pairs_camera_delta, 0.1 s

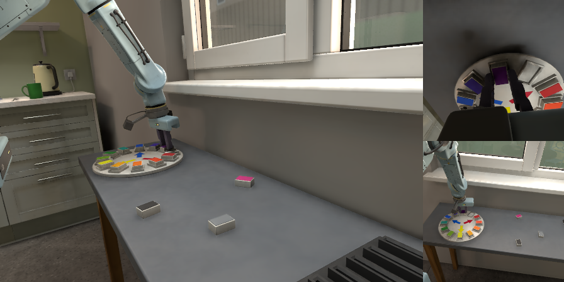R -146 7 891, 16 94 31, 67 13 -73, 23. Camera 245, -7 -97 -24

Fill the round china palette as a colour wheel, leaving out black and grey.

position x=+0 y=+0 z=+0 grip=-4
